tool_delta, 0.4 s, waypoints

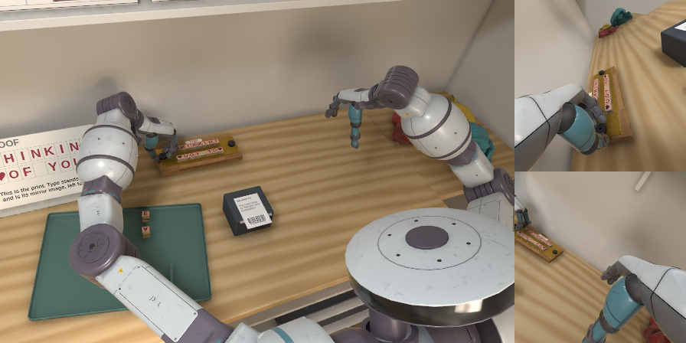R 355 772 949, 0 100 0, -39 0 92, 119, tips 21 -14 152, 30 130 154, 6 130 155. L -200 971 967, 0 100 0, -76 0 -65, 21, tips 21 -38 153, 34 -80 154, 9 -79 154. Base. Camera 1018, 9 72 69, 99 -12 0

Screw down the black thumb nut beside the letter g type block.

R499500500i500500500m500500500 L502499499501499427509t501505500i500498500m500495500 B500500500
